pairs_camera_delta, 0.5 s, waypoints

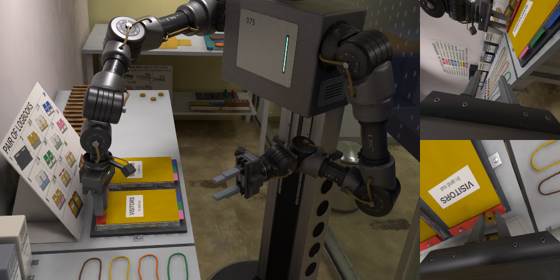R -278 172 1190, -5 89 46, -12 45 -88, 24. L 21 123 1182, -82 31 -48, 3 86 50, 40. Base. Camera 1616, 5 -89 -46

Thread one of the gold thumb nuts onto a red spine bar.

R: position x=+0 y=+1 z=+0 rotation rx=-1.3 ry=+25.7 rz=+13.2 grip=-12 | L: position x=+0 y=+0 z=+0 rotation rx=+0.0 ry=-0.1 rz=+0.0 | base forward=+0 left=+0 turn_left=+0.0
